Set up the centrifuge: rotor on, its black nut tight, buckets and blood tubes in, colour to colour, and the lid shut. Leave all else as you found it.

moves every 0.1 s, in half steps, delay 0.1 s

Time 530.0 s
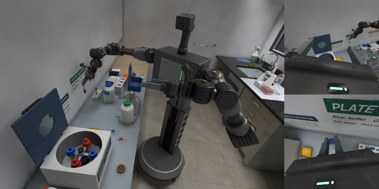C533 R385659512444581484472500596018e439602584 L511574386407507536536532587110e616616357

R507484375499480502500e467482413
R508484378499480502500e474476411
R515486377500478500500e478484412
R520488381498478499500e485492414
R524490380498478499500
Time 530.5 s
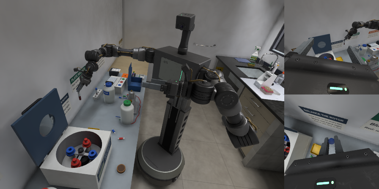C533 R387655481448581474455500589018e432599561 L511574386407507536536532587110e616616357

R526490383500478500500
R533488380500478500500
R539492380500478500500
R544494386500478500500
R547494387499478502500
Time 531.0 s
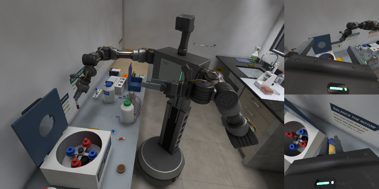C533 R395653451454581464439500579018e430598538 L511574386407507536536532587110e615616357

R553494388498478501500
R558496392498478499500
R562498395500476500500
R566498394500476500500
R570500395500478500500
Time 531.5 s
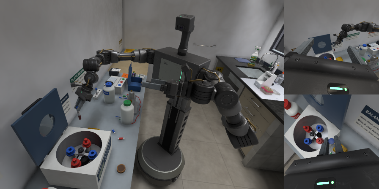C533 R411653421462581455423500564018e435598512 L511574386407507536536532587110e615616357

R569500397500478500500
R569502399498478499500
R568506401498478499500
R568518401498478501500
R566532402499478502500
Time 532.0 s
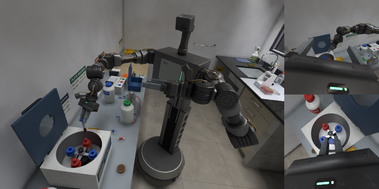C533 R426654398471581449413500550018e443598496 L511574386407507536536532587110e615616357

R558554415500480500500
R547572430500484500500
R529582456500490500500
R514572479
R503546497498498499500
